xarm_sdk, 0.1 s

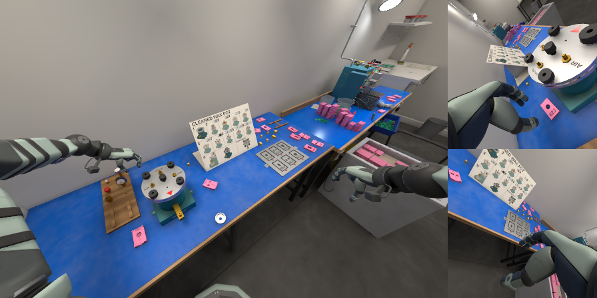R 443 -363 1077, 0 -1 -100, 98 17 0, 65, tips 13 1 105, 20 78 106, 6 78 106, -8 34 56. L 525 433 1009, 0 0 -100, -74 68 0, 34, tips 13 -16 105, 20 -62 106, 5 -63 106, -8 -34 55. Base. Camera 137 7 1501, 74 6 -67, 8 -100 0
right.set_servo_cartesian([442.9, -363.2, 1077.3, -180.0, 0.8, 100.0])
right.set_gripper_position(680)
right.move_thumb(12.6, 0.8, 104.5)
right.move_index(20.1, 77.9, 105.7)
right.move_middle(5.5, 77.8, 105.5)
right.move_ring(-8.1, 33.9, 55.6)
left.set_servo_cartesian([525.2, 433.2, 1009.4, -179.9, -0.2, -132.6])
left.set_gripper_position(357)
left.move_thumb(12.7, -15.9, 104.7)
left.move_index(19.7, -62.2, 105.9)
left.move_middle(4.9, -62.5, 105.6)
left.move_ring(-8.4, -34.0, 55.3)
base.move(0.0, 0.0, 0.0)

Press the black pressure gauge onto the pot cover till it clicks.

right.set_servo_cartesian([442.8, -363.4, 1077.3, -180.0, 0.8, 100.0])
right.set_gripper_position(684)
right.move_thumb(12.7, 0.6, 104.5)
right.move_index(20.0, 78.1, 105.7)
right.move_middle(5.5, 78.0, 105.5)
right.move_ring(-7.9, 33.7, 55.0)
left.set_servo_cartesian([530.3, 459.7, 990.7, -180.0, -0.2, -117.6])
left.set_gripper_position(355)
left.move_thumb(12.8, -16.0, 104.8)
left.move_index(19.7, -61.3, 105.3)
left.move_middle(4.9, -62.5, 105.7)
left.move_ring(-8.4, -34.0, 55.4)
